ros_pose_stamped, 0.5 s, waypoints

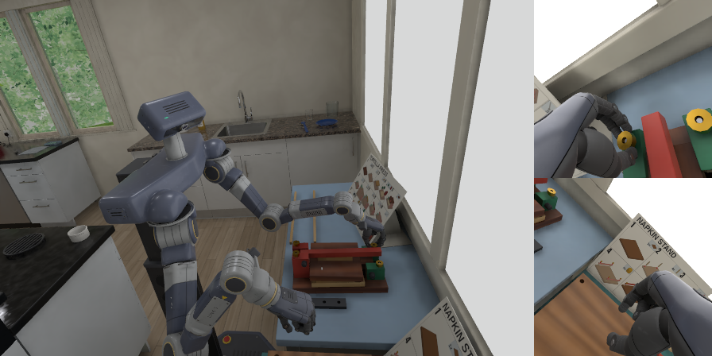R 414 -358 243, 0 0 -100, 99 17 0, 18, tips 15 24 125, 16 69 125, 7 44 74, -10 40 66, -22 39 59. L 672 118 97, -1 0 -100, -95 -30 1, 19, tips 17 -33 124, 24 -66 125, 6 -66 125, -10 -40 61, -21 -40 56. Base. Camera 486 -847 887, -18 88 -43, 98 13 -13
right_pose: {position: {x: 0.4136, y: -0.3582, z: 0.2425}, orientation: {x: 0.643, y: 0.766, z: -0.001, w: 0.001}}
right_gripper: {position: 0.0178}
right_thumb: {thumb_x: 0.0150, thumb_y: 0.0236, thumb_z: 0.1248}
right_index: {index_x: 0.0156, index_y: 0.0691, index_z: 0.1254}
right_middle: {middle_x: 0.0066, middle_y: 0.0437, middle_z: 0.0738}
right_ring: {ring_x: -0.0099, ring_y: 0.0400, ring_z: 0.0657}
right_little: {little_x: -0.0216, little_y: 0.0391, little_z: 0.0590}
left_pose: {position: {x: 0.6720, y: 0.1185, z: 0.0968}, orientation: {x: 0.806, y: -0.592, z: -0.003, w: 0.002}}
left_gripper: {position: 0.0185}
left_thumb: {thumb_x: 0.0171, thumb_y: -0.0326, thumb_z: 0.1239}
left_index: {index_x: 0.0235, index_y: -0.0663, index_z: 0.1252}
left_middle: {middle_x: 0.0062, middle_y: -0.0660, middle_z: 0.1251}
left_ring: {ring_x: -0.0098, ring_y: -0.0401, ring_z: 0.0615}
left_little: {little_x: -0.0209, little_y: -0.0397, little_z: 0.0558}
base: {forward: 0.0000, left: 0.0000, turn_left: 0.000}

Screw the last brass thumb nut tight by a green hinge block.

right_pose: {position: {x: 0.4143, y: -0.3589, z: 0.2424}, orientation: {x: 0.643, y: 0.766, z: 0.000, w: -0.002}}
right_gripper: {position: 0.0169}
right_thumb: {thumb_x: 0.0152, thumb_y: 0.0228, thumb_z: 0.1248}
right_index: {index_x: 0.0155, index_y: 0.0690, index_z: 0.1254}
right_middle: {middle_x: 0.0065, middle_y: 0.0439, middle_z: 0.0739}
right_ring: {ring_x: -0.0099, ring_y: 0.0399, ring_z: 0.0657}
right_little: {little_x: -0.0214, little_y: 0.0391, little_z: 0.0590}
left_pose: {position: {x: 0.6737, y: 0.1207, z: 0.0988}, orientation: {x: 0.404, y: -0.915, z: -0.002, w: 0.000}}
left_gripper: {position: 0.0176}
left_thumb: {thumb_x: 0.0173, thumb_y: -0.0323, thumb_z: 0.1238}
left_index: {index_x: 0.0235, index_y: -0.0666, index_z: 0.1253}
left_middle: {middle_x: 0.0061, middle_y: -0.0667, middle_z: 0.1253}
left_ring: {ring_x: -0.0099, ring_y: -0.0403, ring_z: 0.0610}
left_little: {little_x: -0.0211, little_y: -0.0397, little_z: 0.0549}
base: {forward: -0.0003, left: -0.0007, turn_left: -0.001}
